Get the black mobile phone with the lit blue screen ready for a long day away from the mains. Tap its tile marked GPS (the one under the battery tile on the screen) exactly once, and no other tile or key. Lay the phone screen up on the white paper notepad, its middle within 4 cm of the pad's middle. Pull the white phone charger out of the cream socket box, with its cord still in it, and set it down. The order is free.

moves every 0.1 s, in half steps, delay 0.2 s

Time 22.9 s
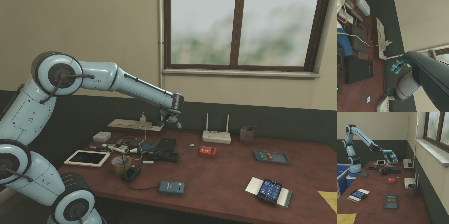C520 R504605504540577549440481578058t518517648i528594649m508593649r488548579l475546571e425524389

R400494590507460483500
R399494592507460483500
R399492592508460482500
R401492593508458482500
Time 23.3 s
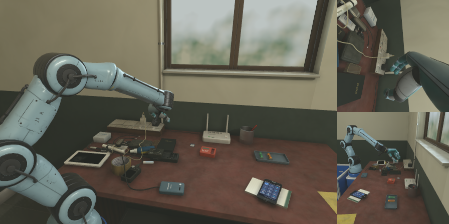C520 R487604519536571561423486562058t518517648i528594649m508593649r488548579l475546571e426525391

R402492591508458482500
R402496594507460483500
R406500596507462483500
R417514600507468488500
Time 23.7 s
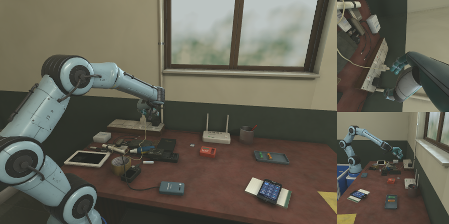C520 R470603535528565571409493542058t518517648i528594649m508593649r488548579l475546571e428526397

R433530600506474490500
R456542588
R474544570502490497500
R488532544
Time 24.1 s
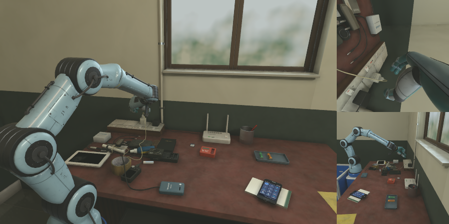C520 R457605552520561577403500525058t518517648i528594649m508593649r488548579l475546571e431529408

R495518525
R499506509502500501500
hold
hold
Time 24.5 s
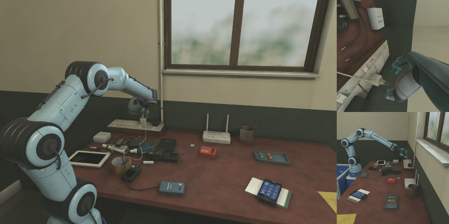C520 R454610559518560578403501523058t518517648i528594649m508593649r488548579l475546571e434532417

hold
R502520508
R504540516
R508562523
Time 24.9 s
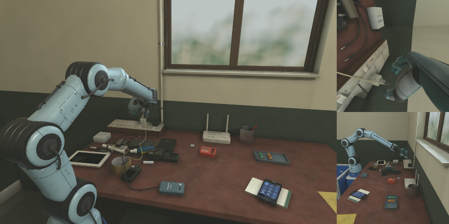C520 R454610559518560578403500523058t518517648i528594649m508593649r488548579l475546571e434533417

R507566525
R507562525e513544530
R504552521e509548521
R504542516e505546515
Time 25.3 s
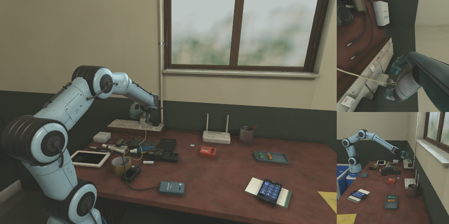C520 R455620563518560578403500523058t518517648i528594649m508593649r488548579l475546571e436537422

R503532511e504536509
R500522507
R501510503
hold
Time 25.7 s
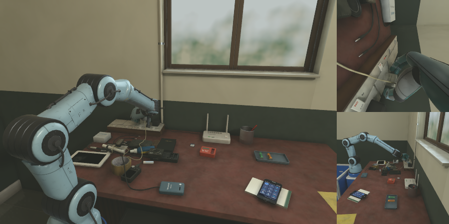C520 R456627566518560578403500523058t518517648i528594649m508593649r488548579l475546571e437544425

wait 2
Rt500502500i500498500m500498500
Rt500505500i500495500m500495500
Rm500495500
Rt500505500i500495500m500495500
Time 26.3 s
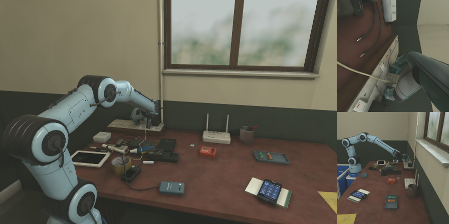C520 R456628566518560578403500523058t518518648i528594649m508593649r488548579l475546571e437545426

Rt500504500i500495500m500495500
Ri500495500m500495500
Rt500503500i500495500m500495500
Rt500504500i500495500m500495500
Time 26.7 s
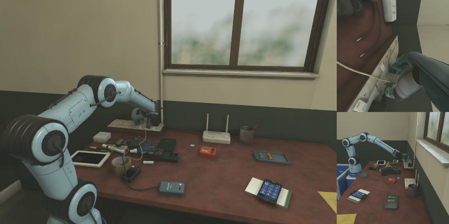C520 R456628566518560578403500523045t518523648i528587649m507586649r488548579l475546571e437545426

Ri500495500m500499500
R500500500t499504500i500500499
Rt499504500i500501499
Rt500504500i500501500
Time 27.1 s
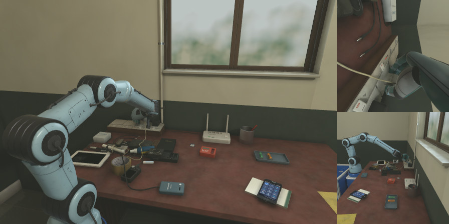C520 R456628566518560578403500523037t518527648i528582650m508582650r488548579l475546571e437545426

Rt500505499i499496500m500496499r500500499l500500499
Rt501515496i499490498m500490496r500500497l500500497
Rt502525492i498485496m499485494r500500496l501500497
Rt503527491i498485496m499485494l501501497
Rt503528491m499485495r500500497l501501497
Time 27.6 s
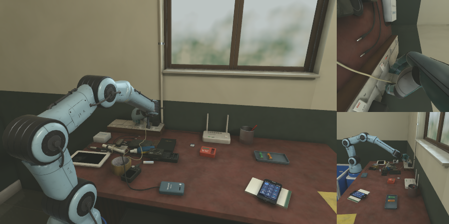C520 R456628566518560578403500523034t518530648i528582649m508582649r488548578l475546570e437545426

Rr500500497l501501497
Rr500500497l500501497
Rr500501497l500500497
Rr500501497l500500497
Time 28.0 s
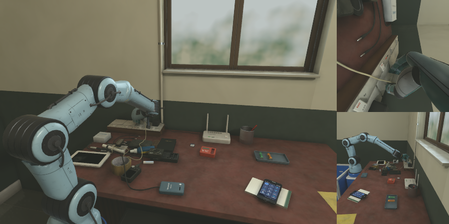C520 R456628566518560578403500523032t518531647i528581649m507581649r488548573l475548566e437545426

hold
Rr500501497l500501498
R500496500
R500492500e499506495
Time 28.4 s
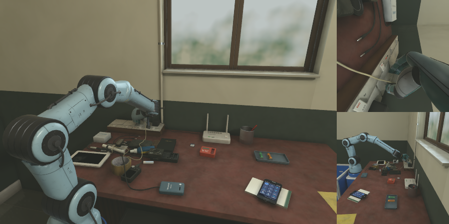C520 R456628566518560578403500523032t518531648i528581649m507581649r488549569l474548562e437545426

R500488500r500502498l500501499e497508494
R500484500e496510491
R500482500e496506491
R500478500
R500478500t500527491r499501500
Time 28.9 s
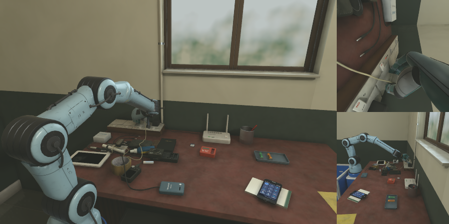C520 R456627566518560578403500523032t519531648i528581649m507581649r488551567l474549561e437546425

R499478497
R499480497t497528491
R499484497
R499480497t496527491i499486496m500487495
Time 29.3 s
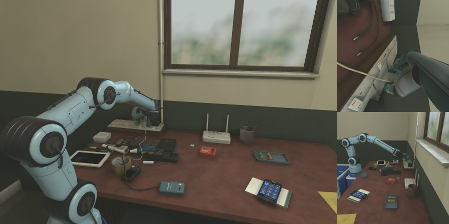C520 R456625566518560578403500523032t522531648i528581649m507580649r488551567l474550561e437547425

R499476497
R500472496
R499470495t495527491
R500482496
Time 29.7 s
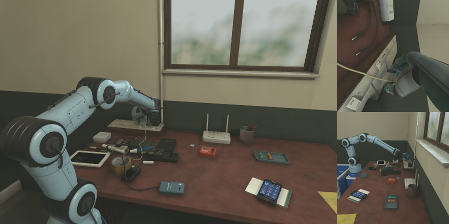C520 R456624566518560578403500523032t522531648i529581649m508580649r488552567l474550561e437546424

hold
hold
hold
R498502499
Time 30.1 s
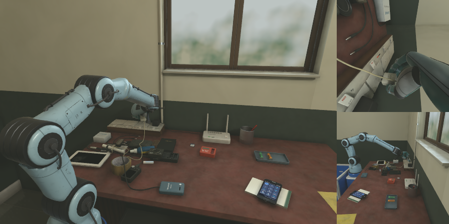C520 R456620566518560578403500523032t516531647i529580649m508582649r488552567l474550561e436545423

Rt503527492i498487497m499484495
hold
R500500500
R502486497499500502500
R503464490498502503500
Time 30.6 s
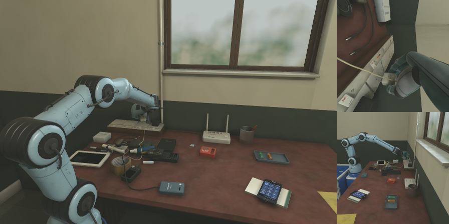C520 R456620566518560578403500523032t516531647i529580649m508581649r488552567l474550561e436545423

R509450484494508510500
R518456480487516518500
R528472479482522527500
R534484478480526530500
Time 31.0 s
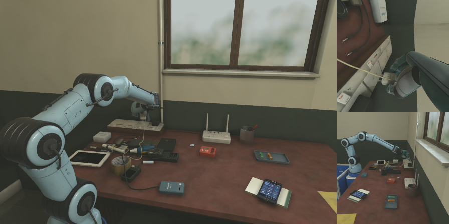C520 R456616565518561577403498524032t517531648i528580649m507581649r488552567l474550561e436543421

R535492479479526532500
R537496480479528532500t504528491m499485494
R537498480478528534500
R537500480481528533500
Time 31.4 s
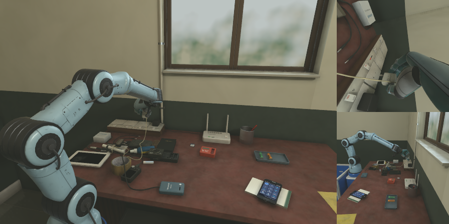C520 R461612561517572568409486538032t517531648i528580649m507581649r488552567l474550561e437539420

R539500481481528533500
R539500481479528532500
R539500481479528532500t503530491i498485496m500484495
R540498479479528532500
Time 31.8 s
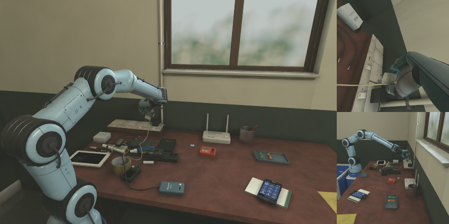C520 R467613557512582556420475554032t518531648i528580649m507581649r488552567l474550561e439536420

R540502479479526532500
R540500479479526532500
R539502481479528532500
R539502481479528532500
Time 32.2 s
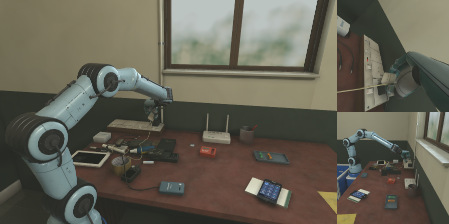C520 R474613553504590544435468569032t518530648i528580649m507580649r488552567l474550561e442534421

R540504482479528532500
R540508482479528532500
R542510483479528532500
R544512484479528532500
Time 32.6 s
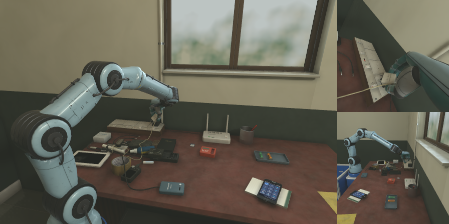C520 R480614549492594534454467582032t518530648i528580649m507580649r488552567l474550561e445533422

R545514486479528532500
R545518486479528532500
R544522488481526533500
R545528489481526533500
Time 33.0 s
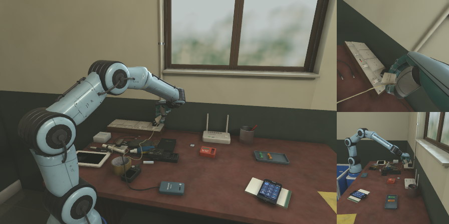C520 R486616546479595525474470592032t518530648i528579649m507580649r488552567l474550561e450533424

R547532490479526532500
R546536492479528532500
R548540493479528532500
R549544496479528532500
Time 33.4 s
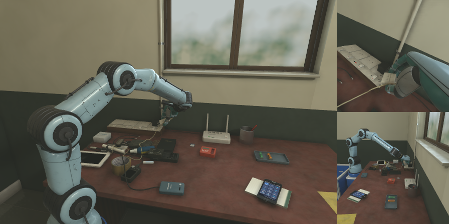C520 R493620544464591518494478597032t518530648i528579649m507580649r488552567l474550561e455534427

R548550497479526532500
R545554498480526530500
R534560497486520524500
R523558497492514514500
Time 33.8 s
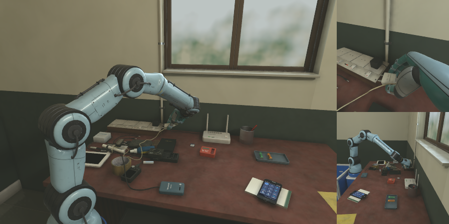C520 R501627543450585514513491599032t518530648i528579649m507580649r488552567l474550561e463538431

R510548499
hold
R500512500
R500502500500500500500
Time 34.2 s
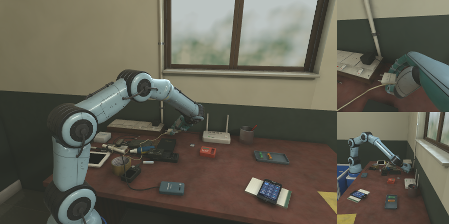C520 R505636542442580514522499597032t518530648i528580649m507580649r488552567l474550561e468542435

hold
hold
hold
R500502500
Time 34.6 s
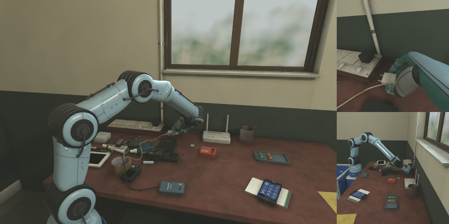C520 R505638542442580514523499597032t518530648i528580649m507580649r488552567l474550561e469543435

R500506500
R500510500
R500512500
R500512500
R500514500
R500500500
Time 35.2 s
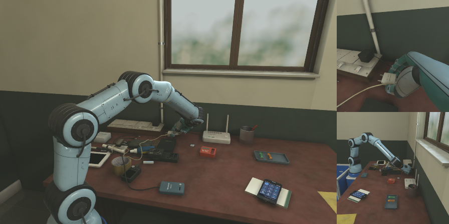C520 R505639542442580514522499597032t518530648i528579649m507580649r488552567l474550561e469543436

hold
R498498499
hold
hold
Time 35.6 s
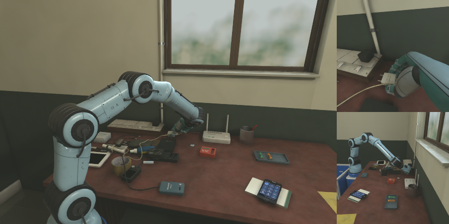C520 R505639543442580514522499597032t518530648i528579649m508580649r488552567l474550561e469544436

hold
Rt502529491i498486496m499486495
Rt501517495i499494498m500494497r500499502l501499502
Rt500500499i500506500m500505499r500499505l501498506
Rt500491500i500511500m500511500r500498506l501497509
Rt500489500i500511500m500510500
Ri500507500m500508500r500499503l500499505
